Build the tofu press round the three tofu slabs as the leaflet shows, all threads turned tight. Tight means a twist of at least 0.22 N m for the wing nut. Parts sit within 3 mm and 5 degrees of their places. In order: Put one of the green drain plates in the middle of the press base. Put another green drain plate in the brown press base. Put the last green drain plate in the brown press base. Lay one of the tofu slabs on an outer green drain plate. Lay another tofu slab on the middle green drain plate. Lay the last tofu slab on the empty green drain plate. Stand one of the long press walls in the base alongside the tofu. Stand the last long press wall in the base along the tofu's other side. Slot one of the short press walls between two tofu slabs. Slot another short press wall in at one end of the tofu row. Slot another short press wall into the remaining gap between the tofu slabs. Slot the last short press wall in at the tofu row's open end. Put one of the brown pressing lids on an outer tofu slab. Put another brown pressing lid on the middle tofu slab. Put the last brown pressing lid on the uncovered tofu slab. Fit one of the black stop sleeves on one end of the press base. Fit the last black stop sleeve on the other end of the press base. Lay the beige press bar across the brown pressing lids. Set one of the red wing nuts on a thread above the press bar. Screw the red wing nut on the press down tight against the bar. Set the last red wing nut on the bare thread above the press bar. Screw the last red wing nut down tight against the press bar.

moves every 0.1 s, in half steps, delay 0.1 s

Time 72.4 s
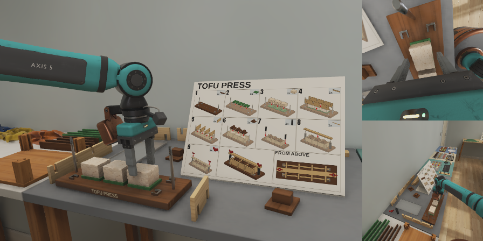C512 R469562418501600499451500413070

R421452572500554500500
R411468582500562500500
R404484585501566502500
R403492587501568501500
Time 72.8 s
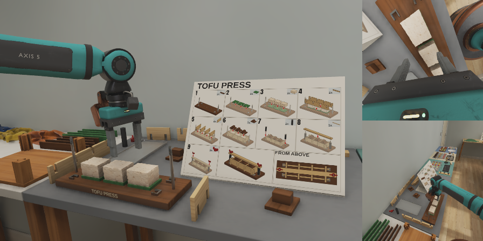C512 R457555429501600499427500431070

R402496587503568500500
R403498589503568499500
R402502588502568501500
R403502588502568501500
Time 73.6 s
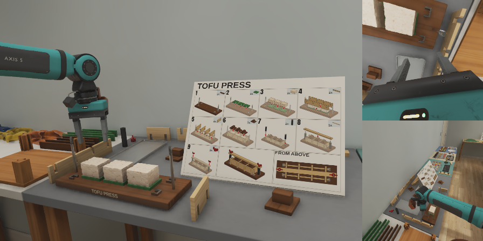C512 R421556462501600499401501512070

R427516565502550502500
R443520549502538502500
R465520531501524502500
R482518515
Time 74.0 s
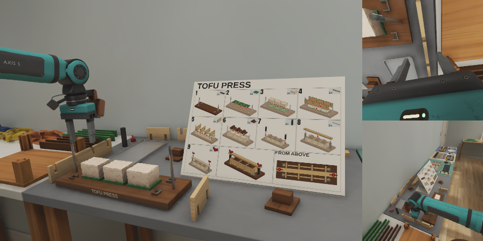C512 R411559472500600500407501536070

R493512505500504500500
R497508499
R499502498
hold
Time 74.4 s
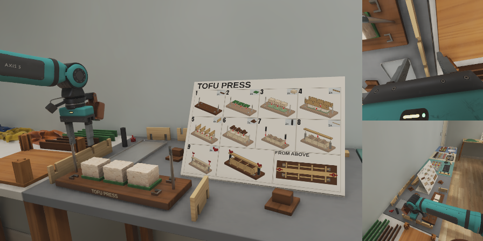C512 R410561473500600499408501539070

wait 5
R501498497
hold
hold
hold
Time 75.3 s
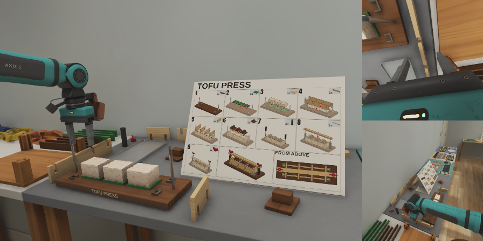C512 R410561473500600500408501539070

R501512497503502501460
R501524497503502501460
R501530497500500500460
R499528498500500500479
R499522498
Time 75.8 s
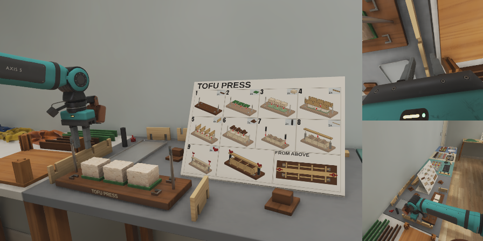C512 R410565473500600500408500539030

R499514498
R499506498
hold
hold
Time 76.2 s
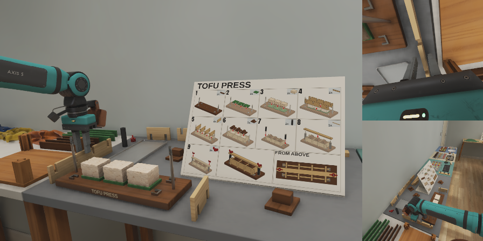C512 R411568473500600500408500539028

hold
hold
hold
R499498498500500500472
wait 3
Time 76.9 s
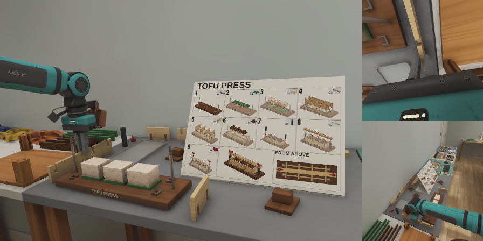C512 R411568473500600500408500539009

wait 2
R499474498
R499446498
R500412496502498499500
R504392494500496500500
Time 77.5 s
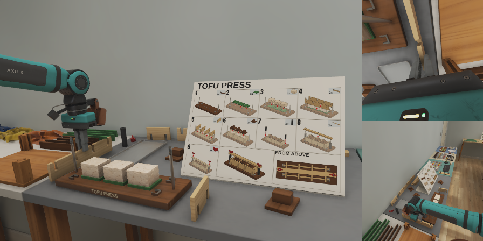C512 R411565473500600500408500539009

R509378490500492500500
R512374488500488500500
R519374482500480500500
R527378475500474500500
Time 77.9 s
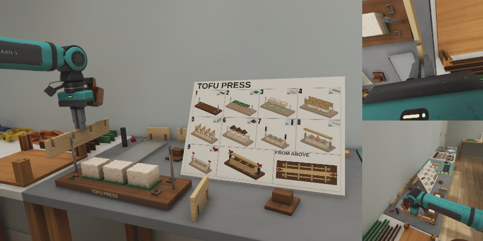C512 R412545472500600501407500535009

R540386463500462500500
R553400453502450499500
R567426442502438500500
R573454433502430500500
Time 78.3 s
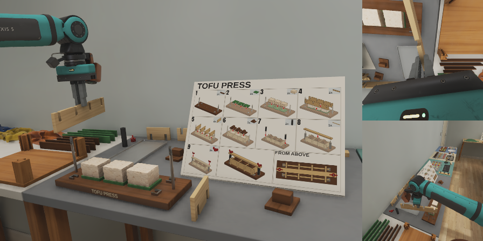C512 R418525466500600501401499515009

R579486428500426498500
R581508429500424498500
R580524429500422498500
R581536429500422500500
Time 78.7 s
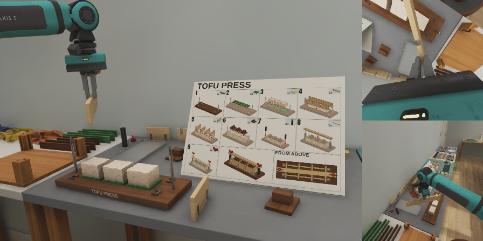C512 R432520454499600502404500471009

R577552429500424500500
R575566433500428500500
R566582440500436500500
R556596448500444500500
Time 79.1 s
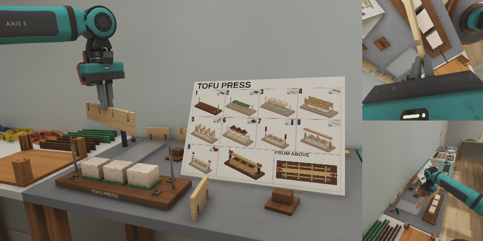C512 R446529442498600502428500431009

R541604462500458500500
R527602473500470500500
R516590483500482500500
R507572492
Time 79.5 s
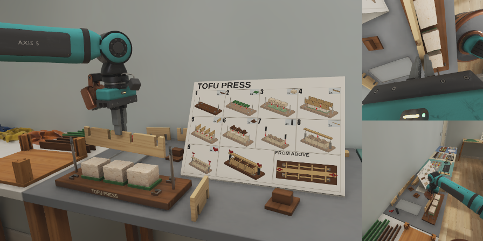C512 R455547435497600502451500413009

R503550496
R499530498
R499514498
R497506499
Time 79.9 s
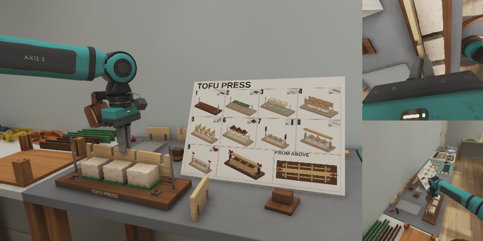C512 R456557434497600501454500411009

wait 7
R497496499
hold
hold
R497500499501500497500
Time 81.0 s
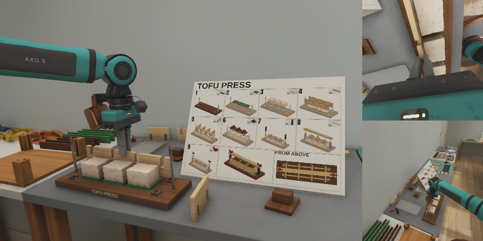C512 R456558434497600501454500411009

R497504499
R497508499
R500510500
R500510500
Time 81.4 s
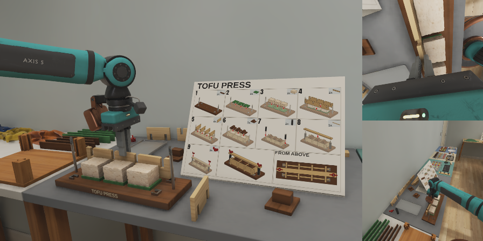C512 R456560434498600502454501411009

R501506497
R503504496
R501502497499500498500
R499504498498500496500
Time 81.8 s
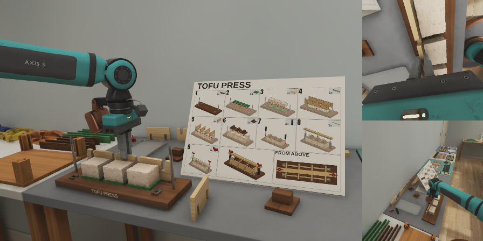C512 R456561433498600502454501411009

R496506500
R496506500498500496500
hold
hold
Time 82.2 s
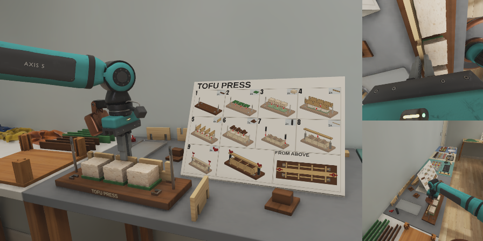C512 R456563434500600501454500411009

hold
R497498499500500500540
hold
hold
hold
